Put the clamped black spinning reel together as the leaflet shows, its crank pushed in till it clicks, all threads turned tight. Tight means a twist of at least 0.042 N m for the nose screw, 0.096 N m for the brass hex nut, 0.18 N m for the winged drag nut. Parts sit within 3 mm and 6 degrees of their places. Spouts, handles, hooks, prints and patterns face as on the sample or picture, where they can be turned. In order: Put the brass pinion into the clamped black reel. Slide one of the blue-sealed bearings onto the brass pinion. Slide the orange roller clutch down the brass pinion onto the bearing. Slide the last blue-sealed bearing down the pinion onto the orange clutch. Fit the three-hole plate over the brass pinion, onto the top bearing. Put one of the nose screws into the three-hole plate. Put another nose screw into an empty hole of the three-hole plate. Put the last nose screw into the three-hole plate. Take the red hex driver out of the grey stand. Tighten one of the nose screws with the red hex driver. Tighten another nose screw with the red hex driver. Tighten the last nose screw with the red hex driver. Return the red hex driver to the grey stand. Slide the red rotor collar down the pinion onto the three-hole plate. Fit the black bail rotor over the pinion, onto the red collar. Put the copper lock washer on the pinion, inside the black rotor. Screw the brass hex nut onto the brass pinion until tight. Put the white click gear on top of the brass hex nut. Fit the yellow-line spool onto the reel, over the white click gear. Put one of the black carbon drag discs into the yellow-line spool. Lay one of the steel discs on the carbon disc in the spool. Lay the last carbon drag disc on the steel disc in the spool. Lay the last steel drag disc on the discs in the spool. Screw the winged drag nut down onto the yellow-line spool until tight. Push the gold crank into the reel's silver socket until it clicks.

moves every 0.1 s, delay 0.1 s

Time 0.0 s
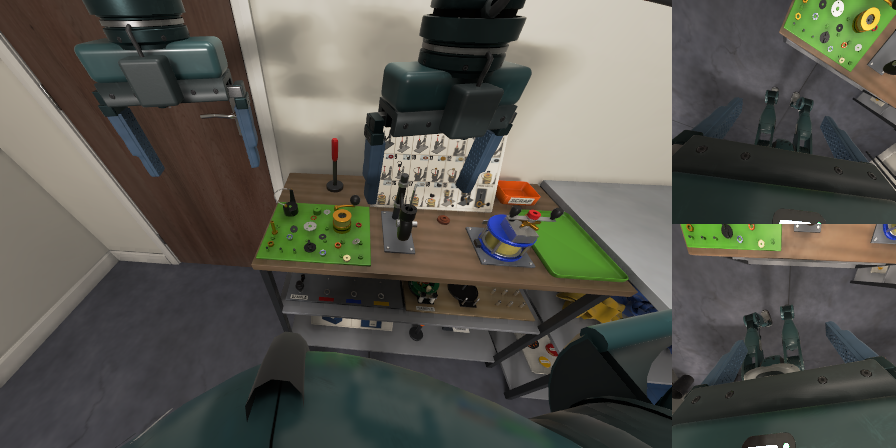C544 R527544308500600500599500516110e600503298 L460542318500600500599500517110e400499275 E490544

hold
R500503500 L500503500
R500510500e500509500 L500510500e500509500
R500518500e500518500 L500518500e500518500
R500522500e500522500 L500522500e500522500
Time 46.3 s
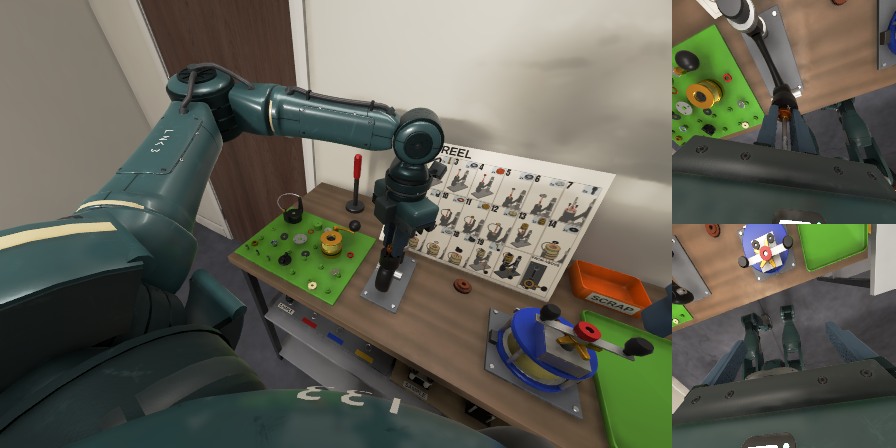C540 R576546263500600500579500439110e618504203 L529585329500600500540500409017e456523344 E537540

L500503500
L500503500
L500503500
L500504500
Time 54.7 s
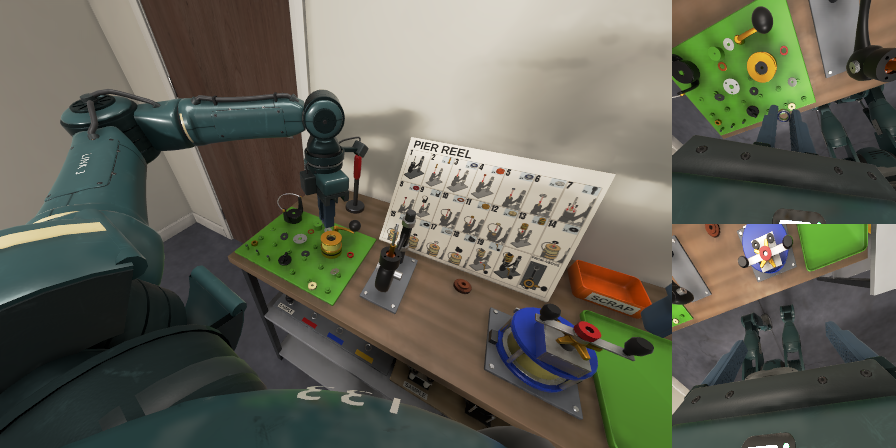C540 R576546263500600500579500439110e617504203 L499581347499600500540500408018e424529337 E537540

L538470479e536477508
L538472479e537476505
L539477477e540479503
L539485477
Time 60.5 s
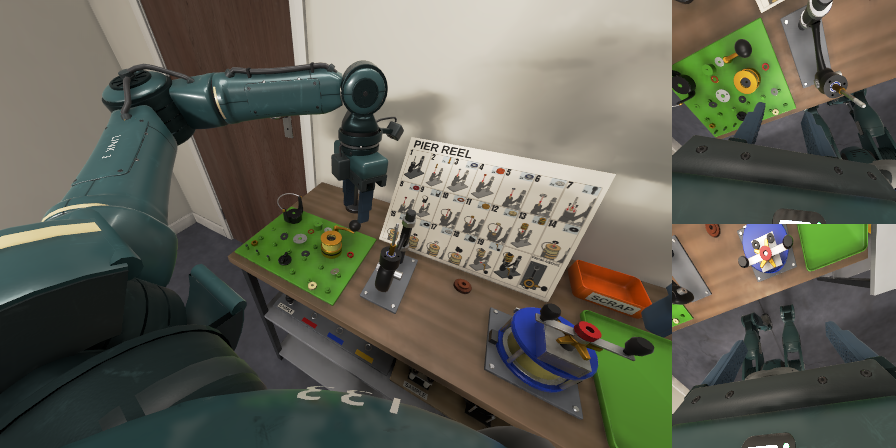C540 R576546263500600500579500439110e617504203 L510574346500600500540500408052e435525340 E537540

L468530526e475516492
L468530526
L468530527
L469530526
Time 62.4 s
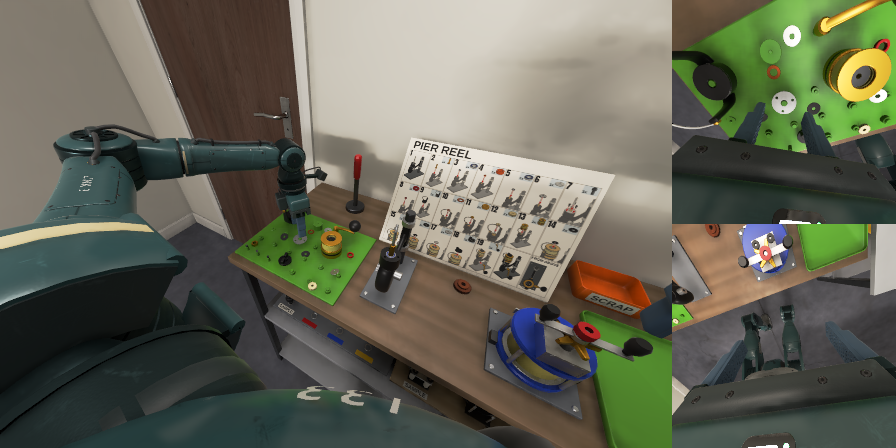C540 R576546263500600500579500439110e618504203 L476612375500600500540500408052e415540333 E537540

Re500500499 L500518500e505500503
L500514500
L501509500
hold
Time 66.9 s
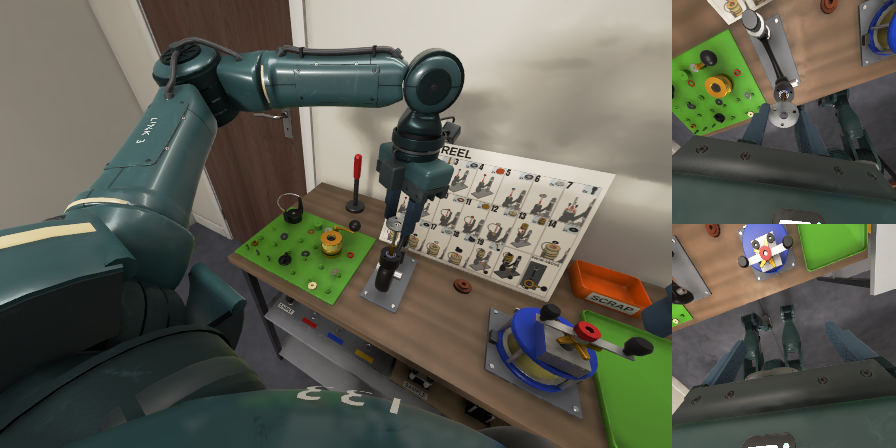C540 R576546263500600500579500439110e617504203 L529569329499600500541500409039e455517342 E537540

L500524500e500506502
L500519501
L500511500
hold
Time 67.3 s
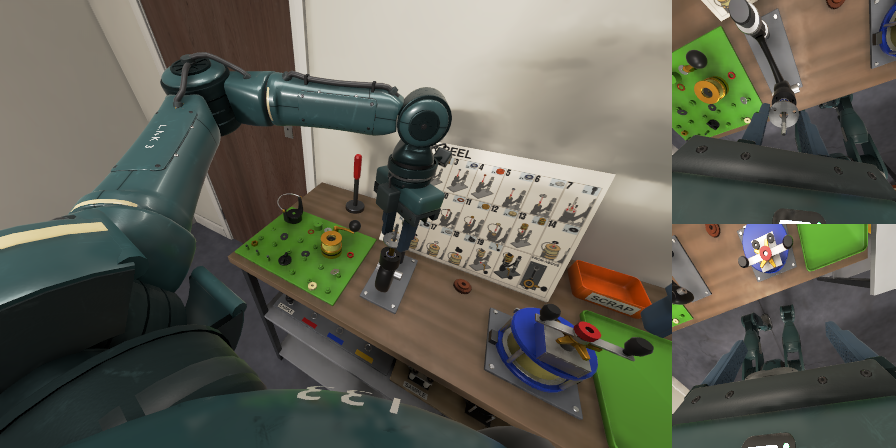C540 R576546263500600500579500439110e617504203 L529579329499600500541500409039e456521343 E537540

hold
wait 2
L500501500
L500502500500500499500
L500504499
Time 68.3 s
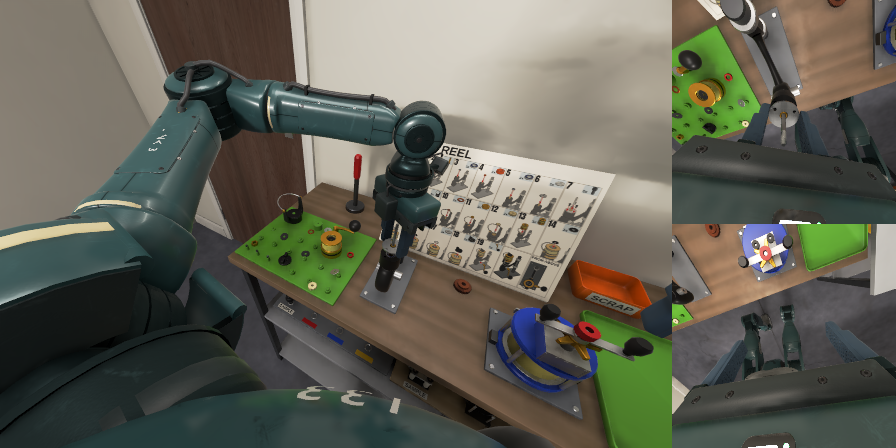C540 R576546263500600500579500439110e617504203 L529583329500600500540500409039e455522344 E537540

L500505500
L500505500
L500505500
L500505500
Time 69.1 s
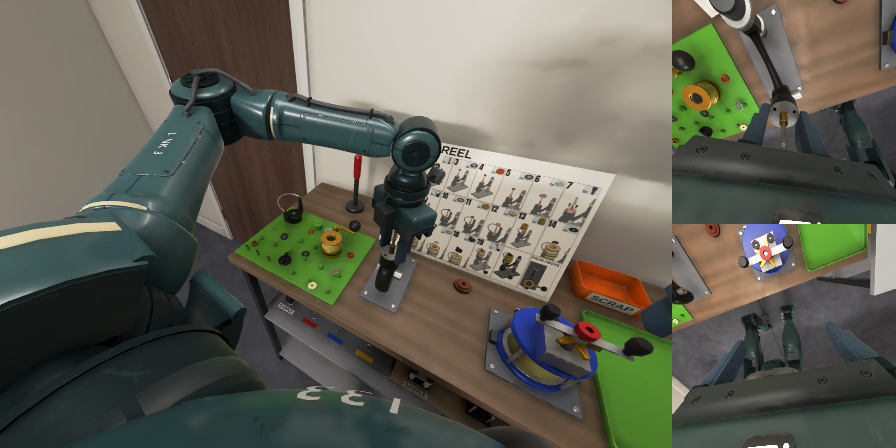C540 R576546263500600500579500439110e617504203 L529587329500600500541500409039e456524344 E537540

hold
L500500500499500500510
L500500500499500500509
L500500500500500500500
L500500500
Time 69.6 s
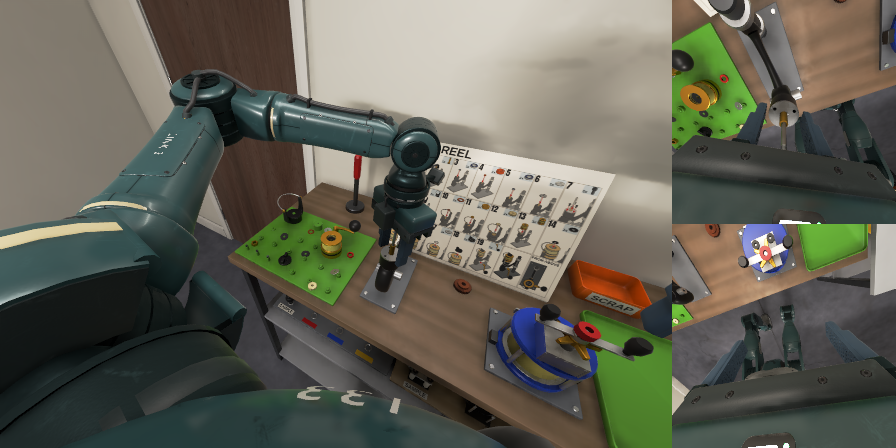C540 R576546263500600500579500439110e617504203 L529587329500600499540499409048e456525344 E537540

L500498500
L500486500
L500472500
L500463500e498482495
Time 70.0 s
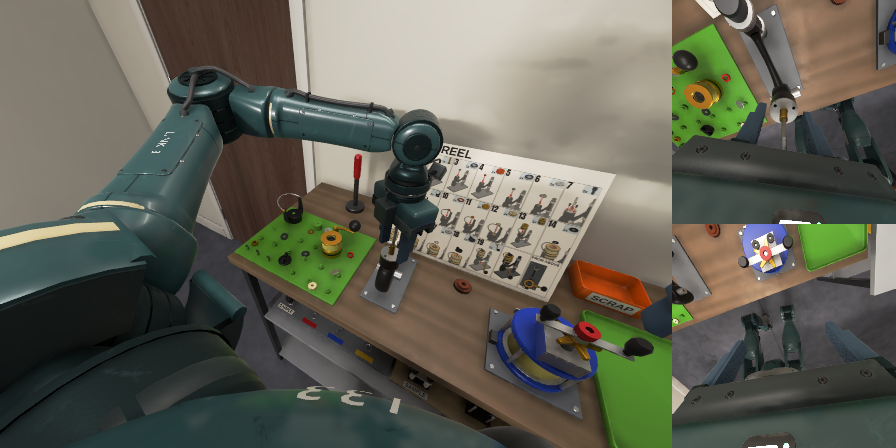C540 R576546263500600500579500439110e617504202 L529583329500600500540500409048e455524344 E537540

L499460501500501500500
L494465502500508501500
L486475504500516501470
L473496509500527500500
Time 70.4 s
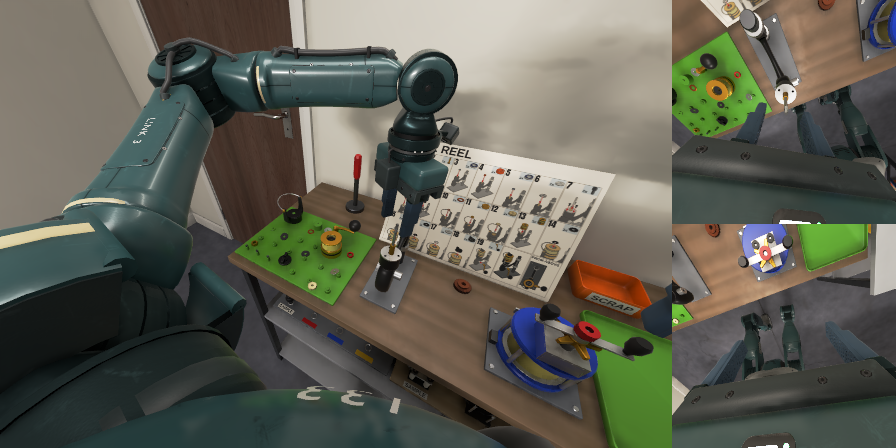C540 R576546263500600500579500439110e617504203 L527567330500600500533500405048e454517342 E537540

L462516513500536500500
L456525515500539500500e455522496
L456525515500540500500e454522492
L457525514500540500500e455521488
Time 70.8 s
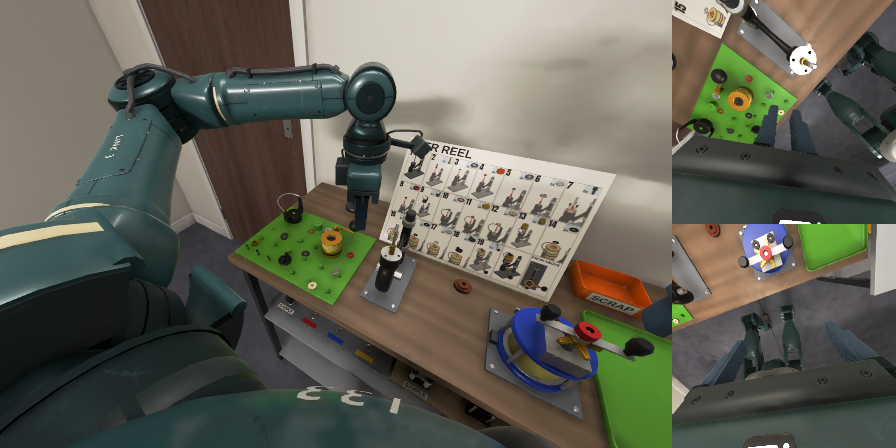C540 R576546263500600500579500439110e617504202 L511574336500600500480500402018e438524341 E537540

L456526515500540500500
L456525515501541500500
L456525515501541501500
L457525514501540501500
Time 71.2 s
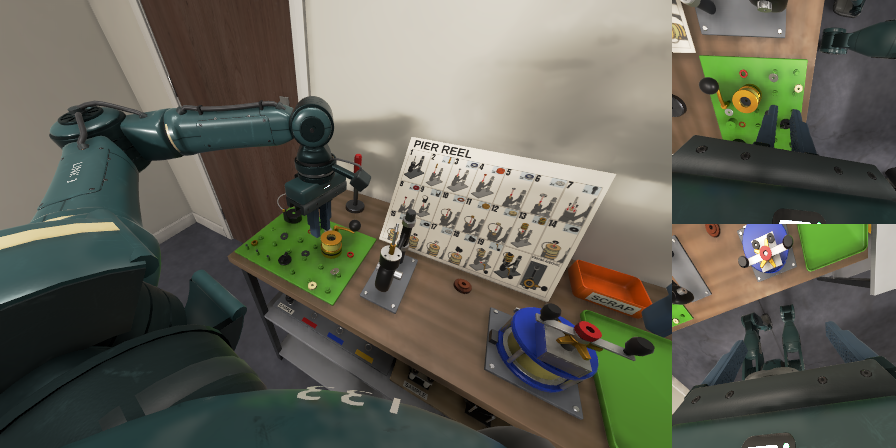C540 R576546263500600500579500439110e617504202 L491585342501600500427500432018e419533334 E537540

L456525514500541500500
L456525515500541500500
L456524515500540500500
L456525515501541501500
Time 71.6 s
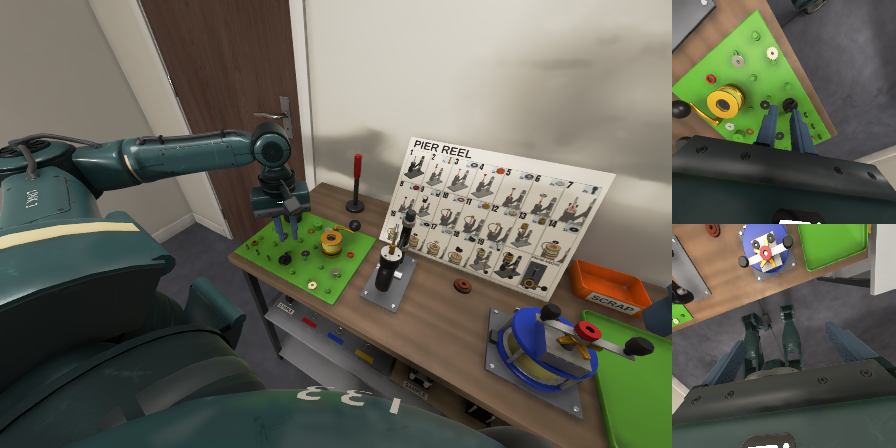C540 R576546263500600500579500439110e617504203 L472596349500600499401500486018e403541323 E537540

L459524514501538501500
L470523510500528500500
L483519506500516500500
L493511502
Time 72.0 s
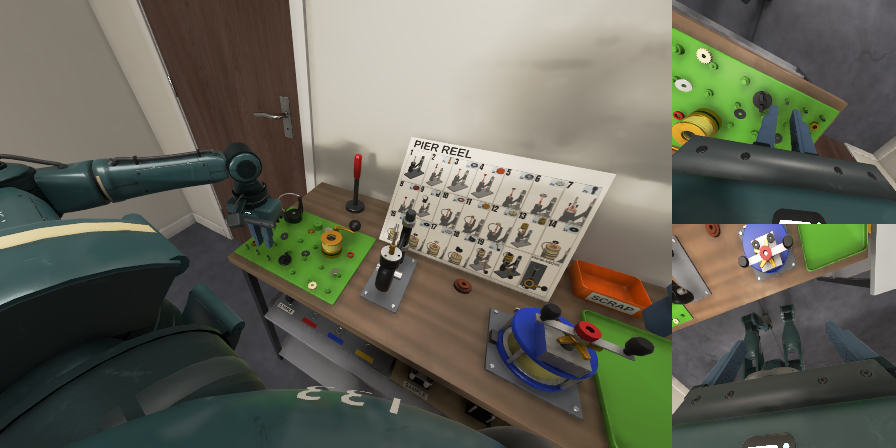C540 R576546263500600500579500439110e617504203 L457606354500600499406500533018e395543313 E537540

hold
hold
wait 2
L501500500500501500500
hold
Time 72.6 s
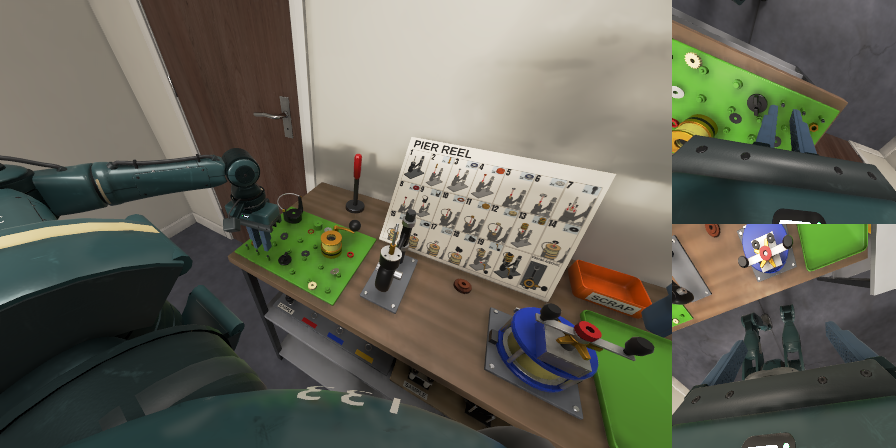C540 R576546263500600500579500439110e617504203 L456608354500600499407500536018e394543312 E537540

hold
hold
L500509501
L500518501
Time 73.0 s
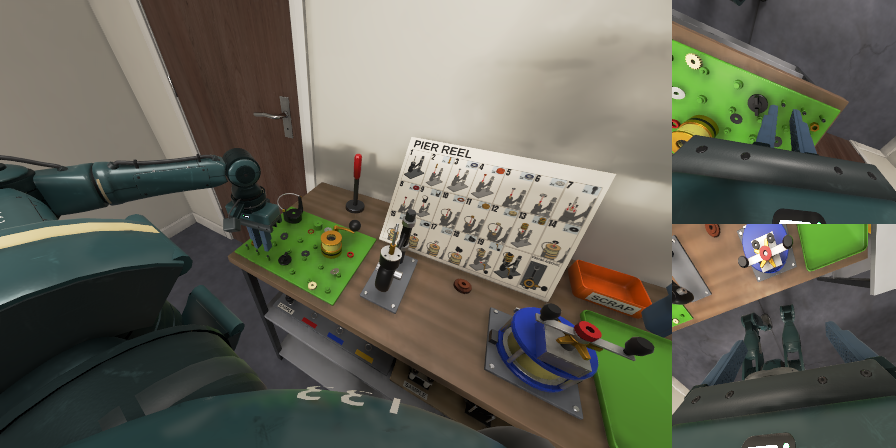C540 R576546263500600500579500439110e617504203 L456608354500600500407500537018e394543312 E537540

L499521500
L499519500
L500514500
L500509500
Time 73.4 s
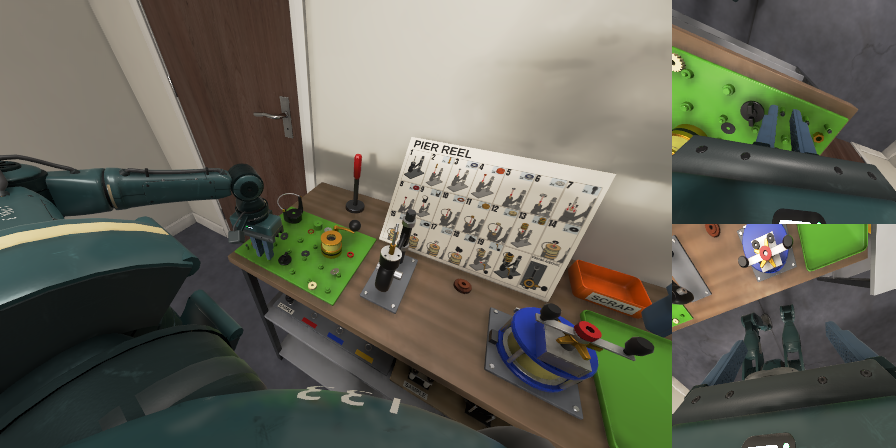C540 R576546263500600500579500439110e617504203 L456617355500600499407500537018e395543314 E537540

L500504500
hold
hold
L500500500500500500481
hold
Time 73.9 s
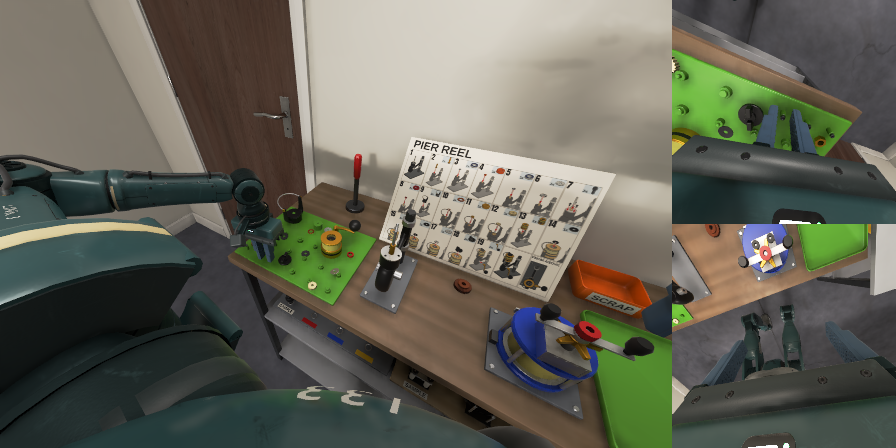C540 R576546263500600500579500439110e617504203 L456619354500600499407500537018e396543314 E537540

hold
hold
hold
hold
L500494500
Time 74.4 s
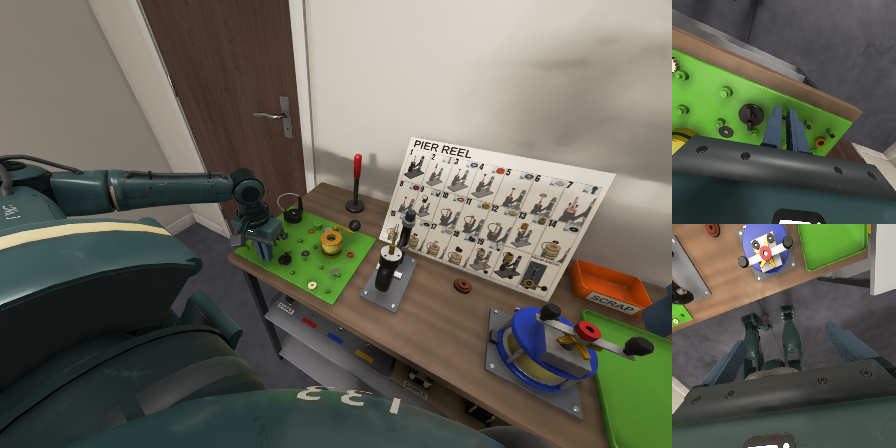C540 R576546263500600500579500439110e617504203 L456619354500600499407500537008e396543314 E537540

L500488500
L500481500
L500474500
L500472500
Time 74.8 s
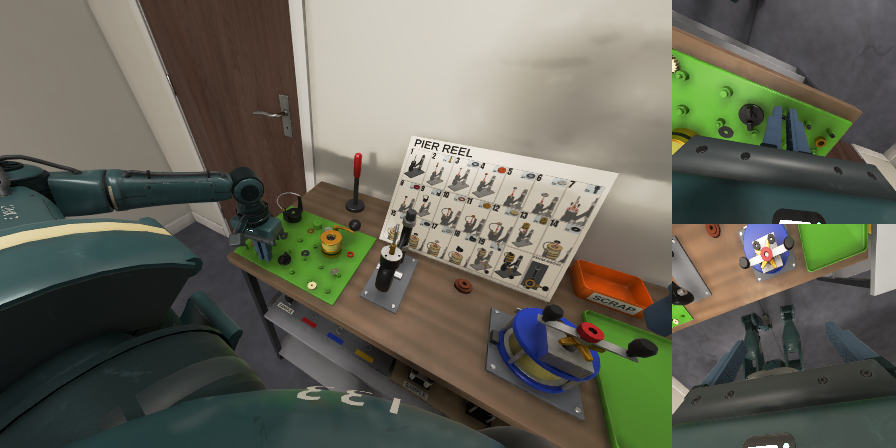C540 R576545263500600500579499439110e617504201 L456618353500600498407500537008e396543313 E537540

L500497497501500500500
L500496497501500500500
hold
hold
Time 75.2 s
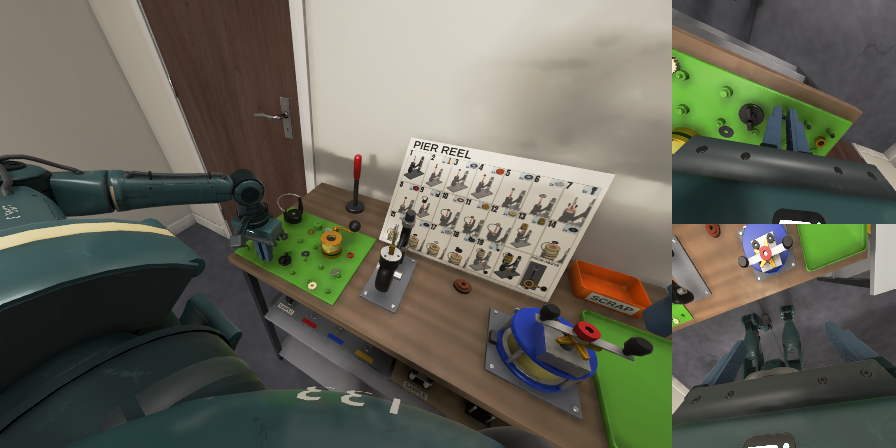C540 R576546263500600500579500439110e617504202 L456619354500600499407500537008e396543314 E537540

hold
L500497497
hold
L500498498
L500499498
L500499499500500500500
hold
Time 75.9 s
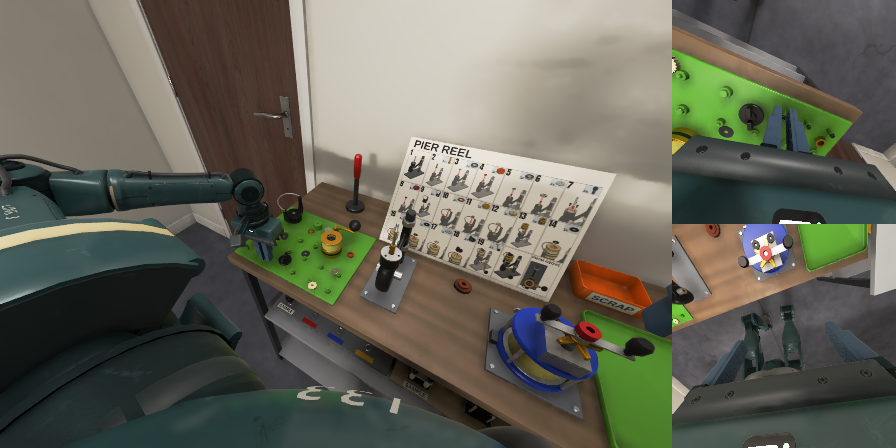C540 R576546263500600500579500439110e617504203 L456619354500600499407500537008e396543314 E537540

hold
hold
L500500500
hold
hold
hold
L500500500500500500510
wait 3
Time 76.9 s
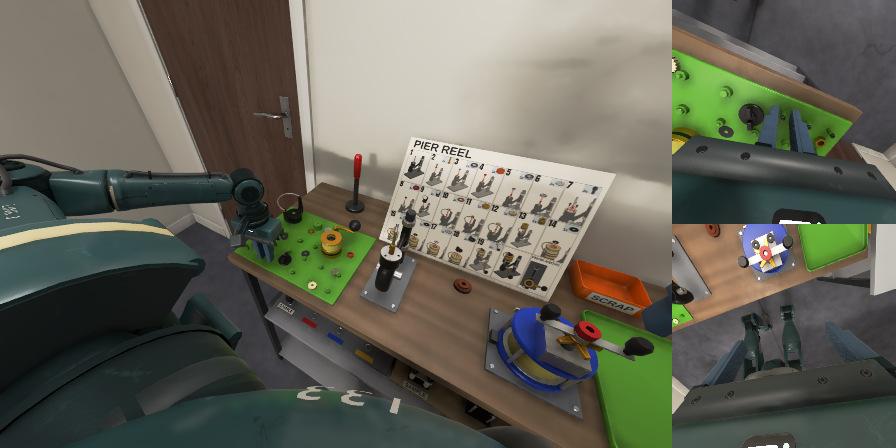C540 R576546263500600500579500439110e617504203 L456619354500600499407500537018e396543314 E537540

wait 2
L501499499
L501498499499501501500
hold
L500499500
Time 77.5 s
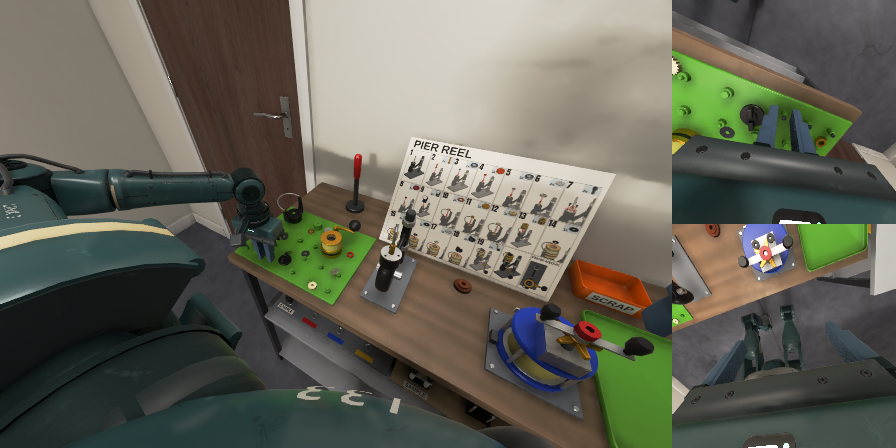C540 R576546263500600500579500439110e617504203 L456618354499600499407500537018e396543314 E537540

hold
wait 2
L500500500500500500482
hold
hold
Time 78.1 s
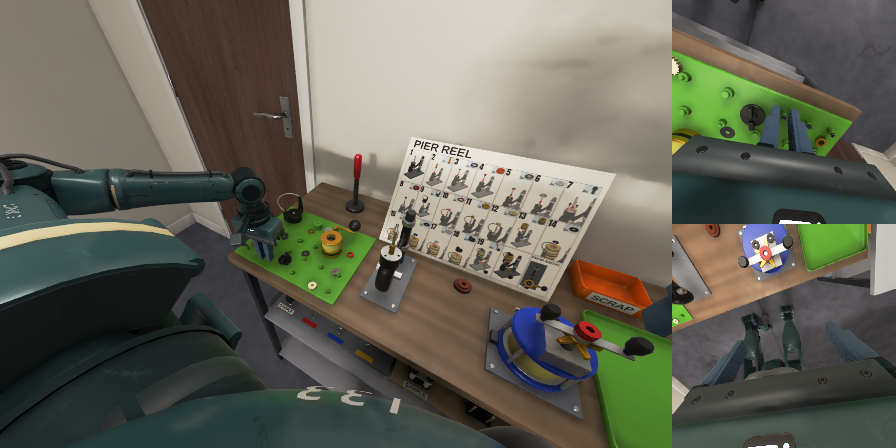C540 R576546263500600500579500439110e617504203 L456618354499600498407500537008e396543314 E537540

hold
hold
hold
hold
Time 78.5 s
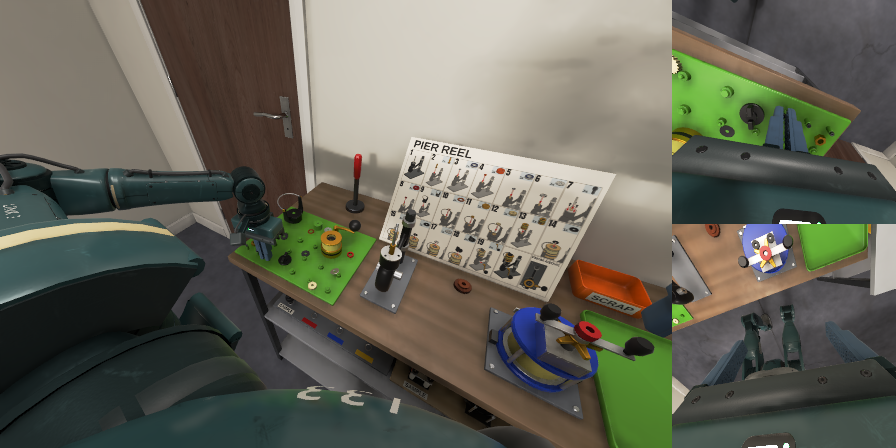C540 R576546263500600500579500439110e617504203 L456618354499600499407500537004e396543314 E537540

hold
L501496499
L501490499
L501484499
L501483499
L500489500
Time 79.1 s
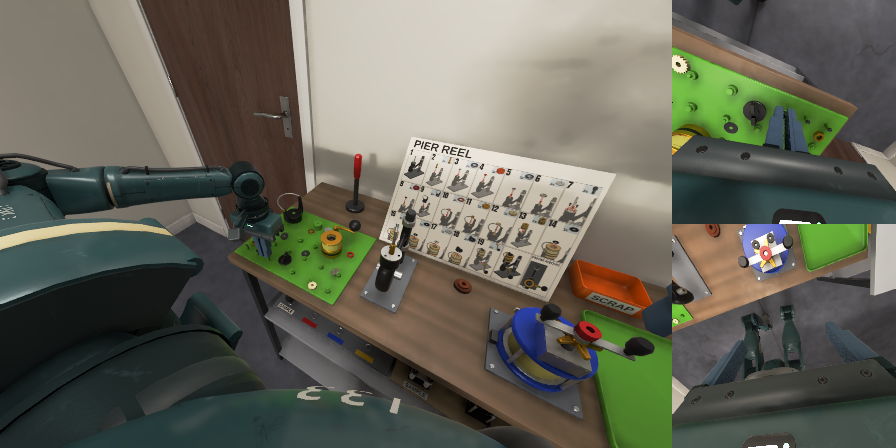C540 R576546263500600500579500439110e617504203 L456614354499600499407500537004e395543314 E537540

hold
hold
hold
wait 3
L499487500
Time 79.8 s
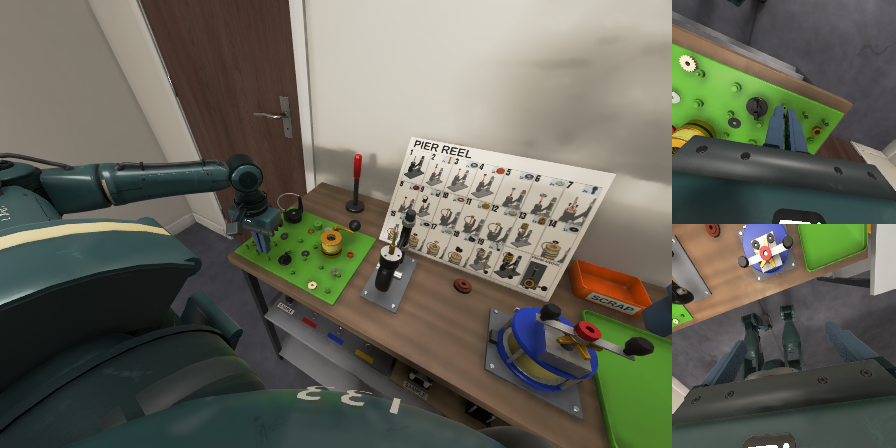C540 R576546263500600500579500439110e617504203 L456611354499600498407500537004e395543313 E537540

L497473501
L492463502500501500500
L490458502499502500500
L504460497499502500500
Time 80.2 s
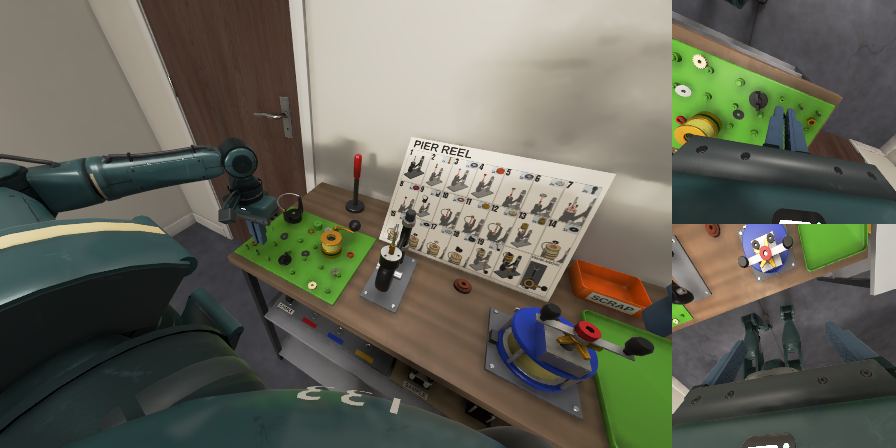C540 R576546263500600500579500439110e617504203 L454601355499600499408500538004e394543311 E537540

L523467491499503500500
L536475486499503501500
L542480484499503500500
L544483483
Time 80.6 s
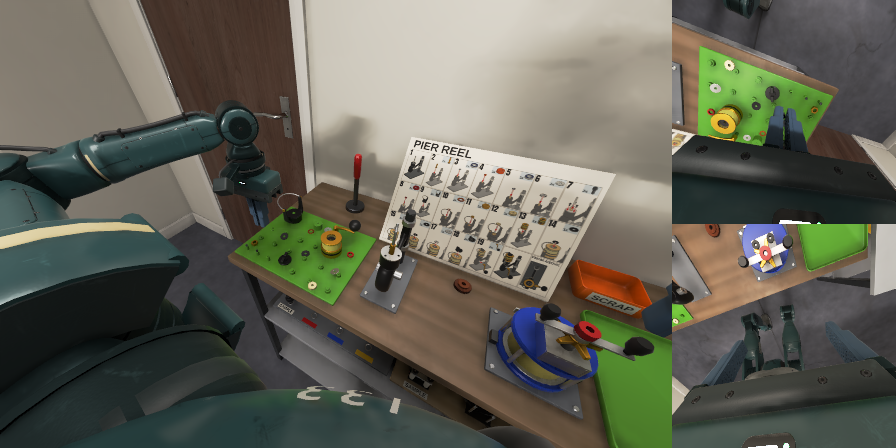C540 R576546263500600500579500439110e617504203 L462586351499600498409500542004e397541316 E537540

L544484483500502500500
L544484483500503500500e531488527
L545484483499503499500
L544483483499502499500
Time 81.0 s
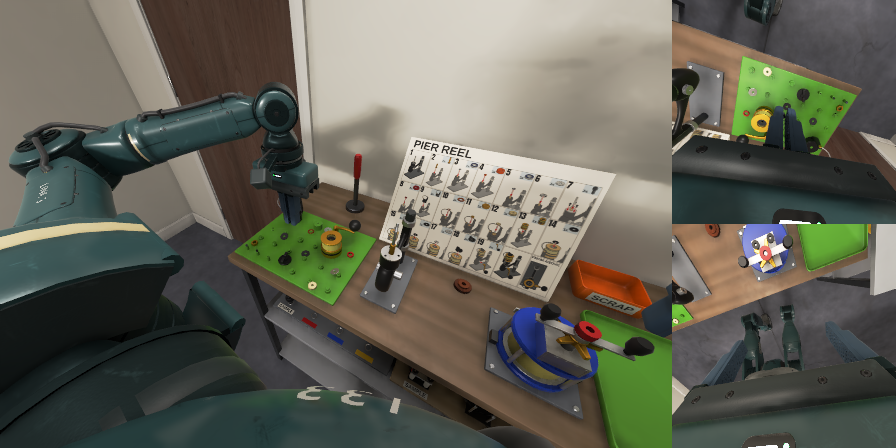C540 R576546263500600500579500439110e617504203 L481578344499600498411500545004e410538329 E537540

L544484483499502500500
L544483483500503500500
L544484483500503500500e542482516
L544485482499503499500
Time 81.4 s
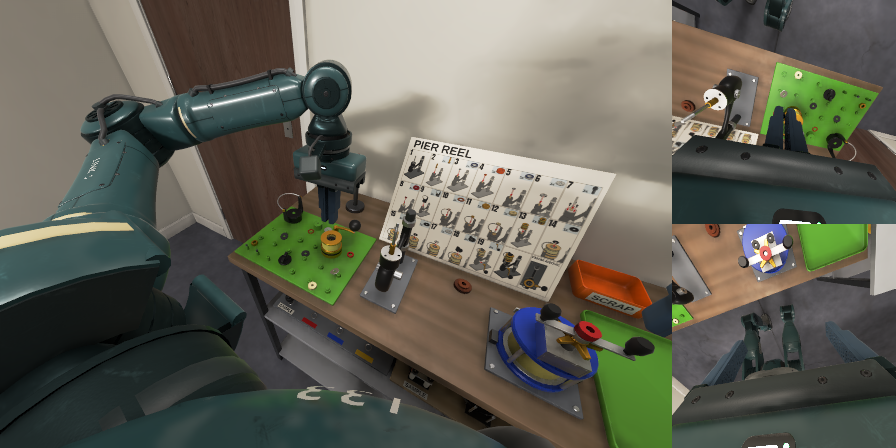C540 R576546263500600500579500439110e617504203 L501571336499600497413500549004e428532339 E537540

L543489483
L539500485500502499500
L531514488
L519524493
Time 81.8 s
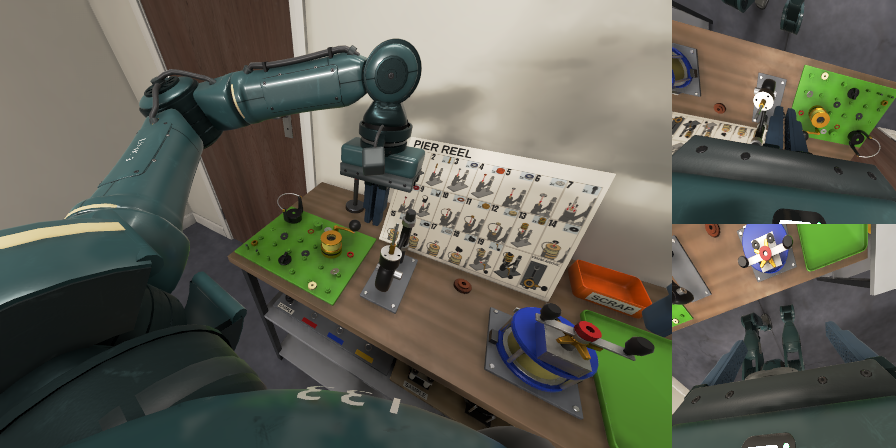C540 R576546263500600500579500439110e617504203 L520567328499600497415501552004e447526344 E537540

L510529497
L503527499
L500522500
L500513500
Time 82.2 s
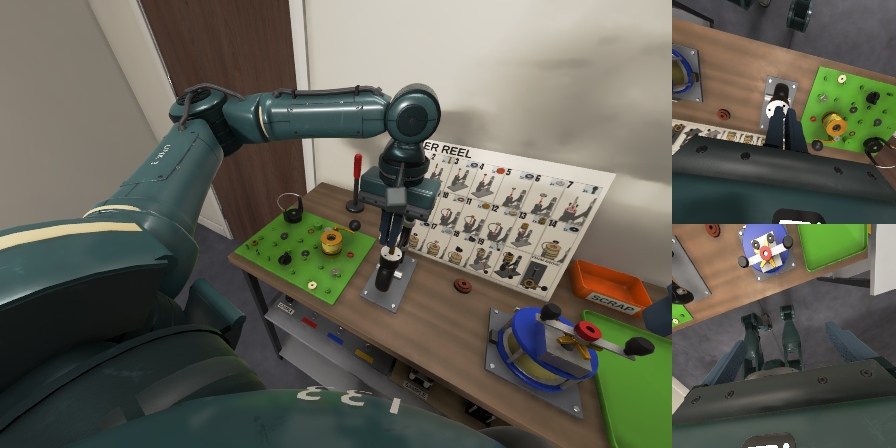C540 R576546263500600500579500439110e617504202 L525578326499600497415501552004e453530345 E537540

L500504500e499499500
Le500495499
hold
hold
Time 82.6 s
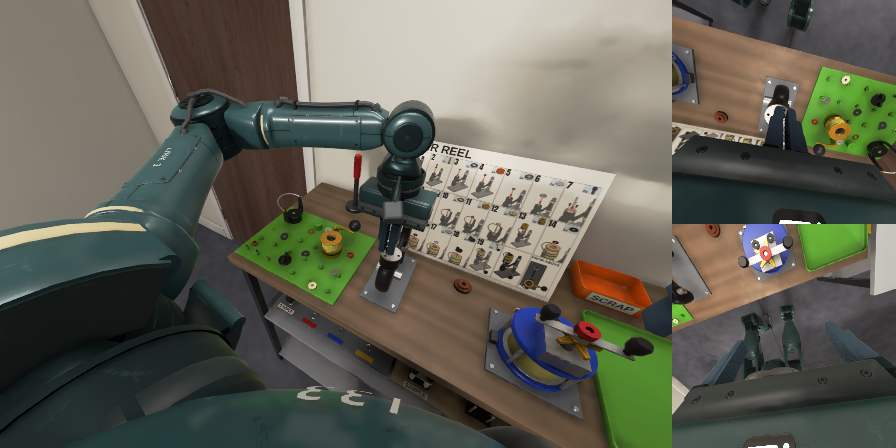C540 R576546263500600500579500439110e617504203 L525582326500600497415501552004e452531345 E537540

hold
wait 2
L500501500
L500503500
L499504500
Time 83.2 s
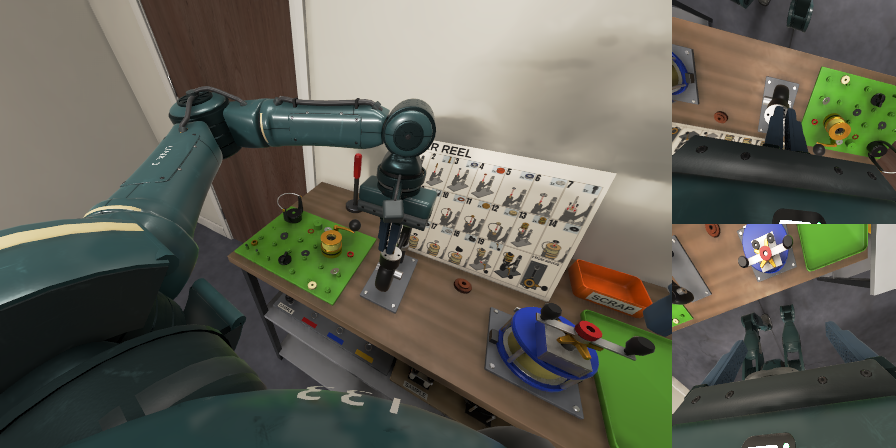C540 R576545263500600500579500439110e617504203 L525581326499600497415501552004e452531345 E537540

L499505500
L500505500
L500505500
L500505500
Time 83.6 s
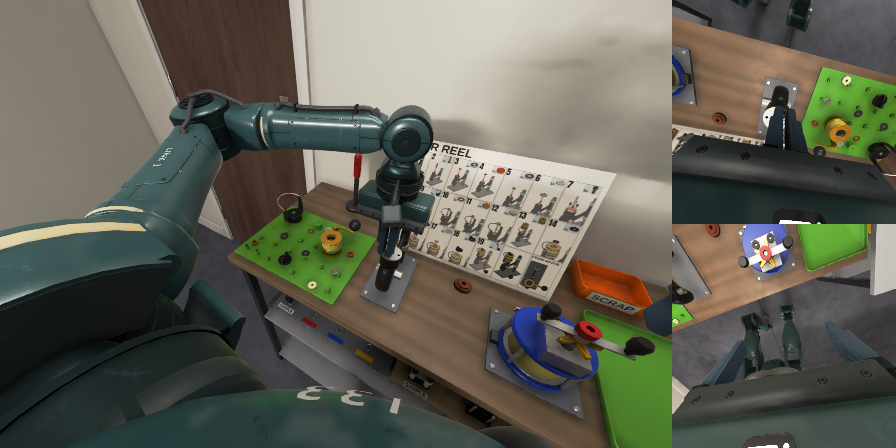C540 R576545263500600500579500439110e617504203 L525583326499600497415501552004e452532345 E537540

L500504500
hold
hold
L500501500500500500510
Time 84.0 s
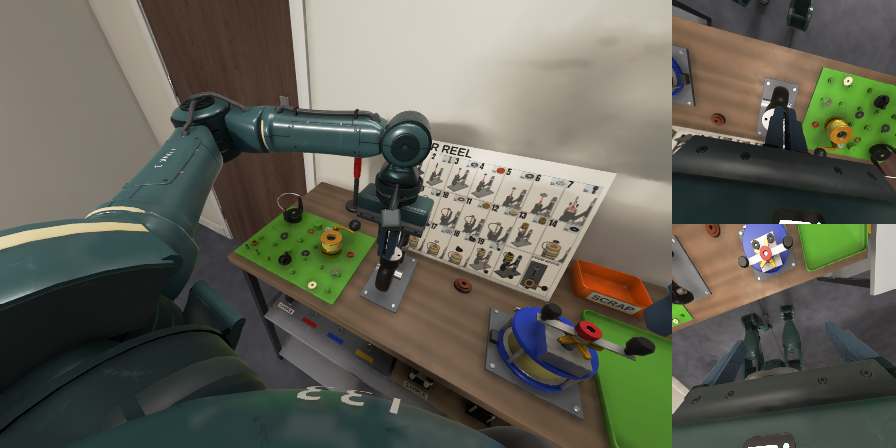C540 R576545263500600500579500439110e617504203 L525585326499600497415501552004e452532345 E537540

hold
L500500500
hold
L500493500
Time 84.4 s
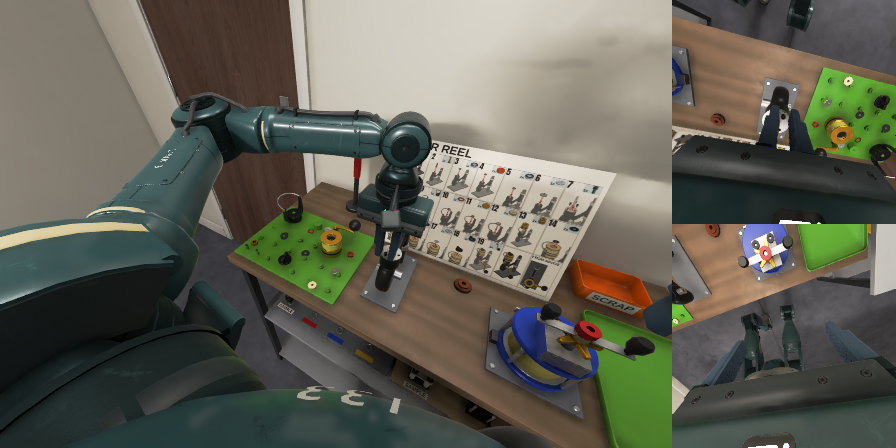C540 R576545263500600500579500439110e617504203 L525585326499600497415501552014e452532345 E537540

L500481500
L500469500
L500462500
L492467503
